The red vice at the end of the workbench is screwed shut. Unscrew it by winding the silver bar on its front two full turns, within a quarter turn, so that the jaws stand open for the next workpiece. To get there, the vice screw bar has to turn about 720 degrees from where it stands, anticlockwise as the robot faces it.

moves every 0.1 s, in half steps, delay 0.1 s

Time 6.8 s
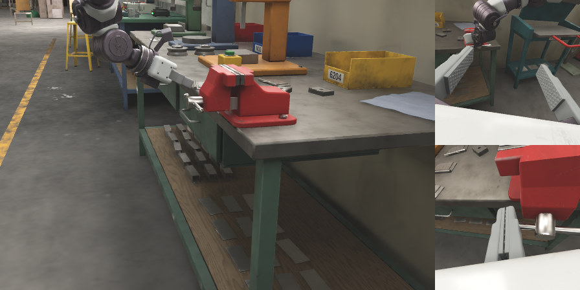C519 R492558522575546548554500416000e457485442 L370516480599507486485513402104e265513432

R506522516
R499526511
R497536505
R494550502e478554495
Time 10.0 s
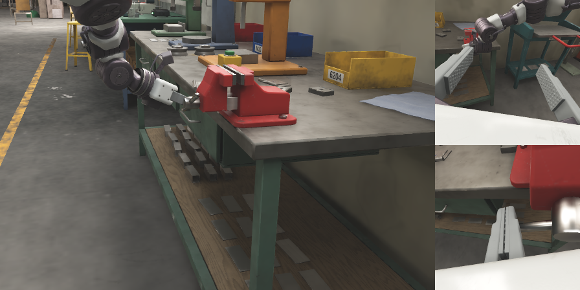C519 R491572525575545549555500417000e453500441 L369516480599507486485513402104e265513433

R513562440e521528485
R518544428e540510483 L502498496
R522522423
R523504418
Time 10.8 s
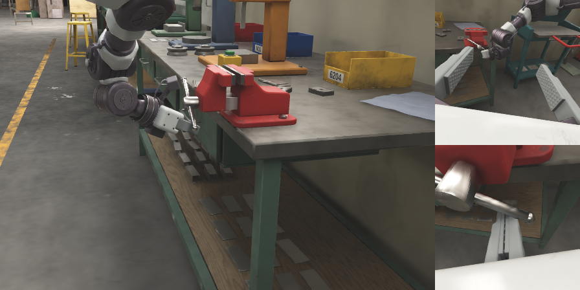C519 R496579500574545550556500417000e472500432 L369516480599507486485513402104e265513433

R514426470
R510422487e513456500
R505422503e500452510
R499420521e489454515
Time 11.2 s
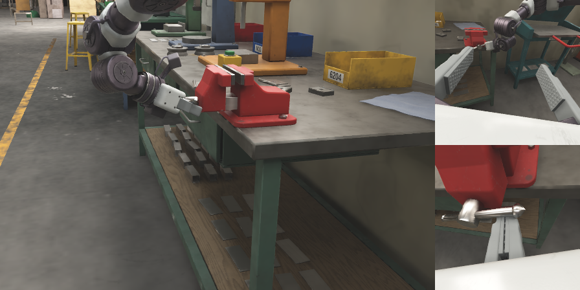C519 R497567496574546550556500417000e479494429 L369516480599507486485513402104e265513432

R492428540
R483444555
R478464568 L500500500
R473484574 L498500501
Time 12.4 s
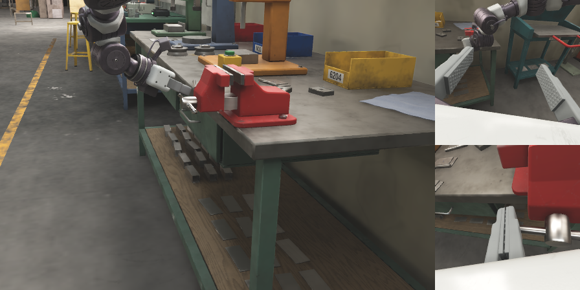C519 R490562524575545549555500417000e457493441 L369516480599507486485513402104e265513433

hold
hold
hold
hold
hold
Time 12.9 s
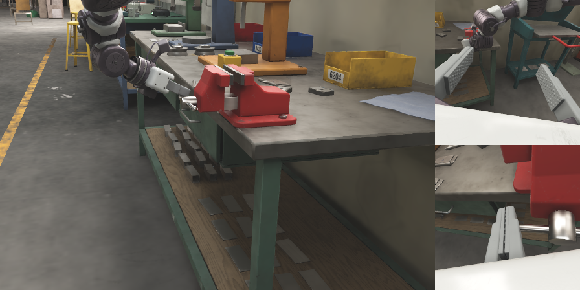C519 R489563525574545550556500417000e456494441 L370516480599507486485513402104e265513433

R502498493
R504498492
R504498492
hold
hold
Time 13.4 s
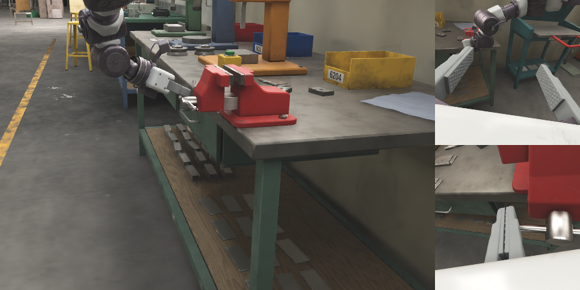C519 R490564524574545550556500417000e457494440 L370516480599507486485513402104e265513433

hold
R490488488
R478478479
R462464469500498500500
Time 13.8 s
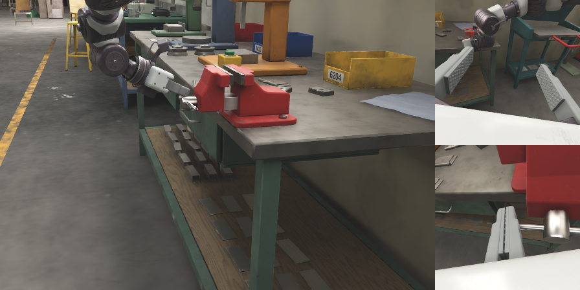C519 R488562523574545550556500417000e458494440 L370516480599507486485513402104e265513433

R451454460500494500540
R446450451500490500540
R442454449500486500540e508468501
R445458452500484500540e477424516
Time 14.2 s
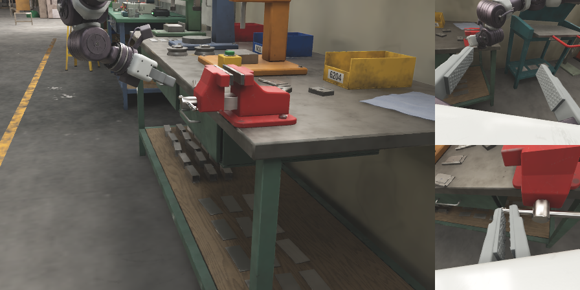C519 R480555516572545553559500419009e462489439 L370516480599507486485513402104e265513433

R451462450500482500540e461398522
R465466451499484498540e462404513
R470472455499486498540e473430504
R479478465500490500540e481458502 L502498496
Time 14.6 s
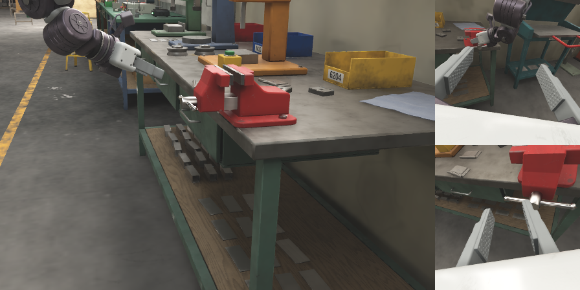C519 R469547506564545563570500429049e458472442 L369516480599507486485513402104e265514433

R487486475500492500540e492472499
R496492485498496501540e493484501
R498498491498498501532e496494501
hold
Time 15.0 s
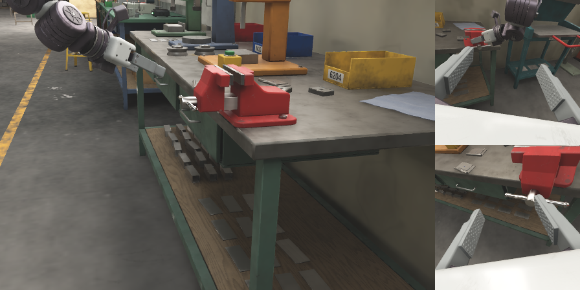C519 R466544502560545566574500432085e455465442 L370516480599507486485513402104e265513433

R500498497500500500500
hold
hold
hold
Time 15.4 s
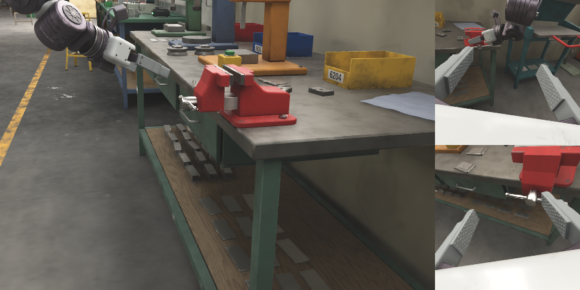C519 R466544503560545566574500432103e455465442 L369516480599507486485513402104e265513433

hold
hold
hold
hold
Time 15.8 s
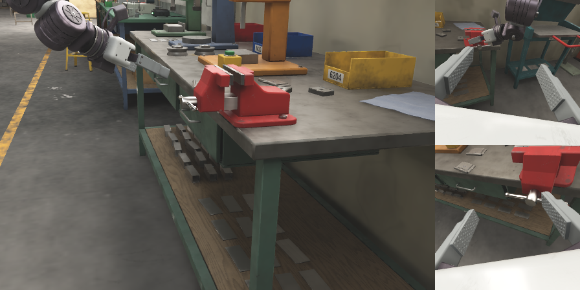C519 R466544503560545566574500432103e455465442 L369516480599507486485513402104e265513433

hold
hold
hold
hold
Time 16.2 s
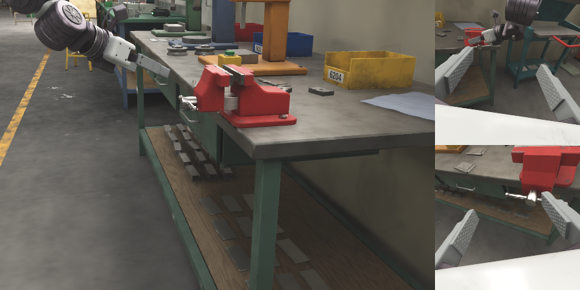C519 R466544503560545566574500432103e455465442 L369516480599507486485513402104e265513433

done
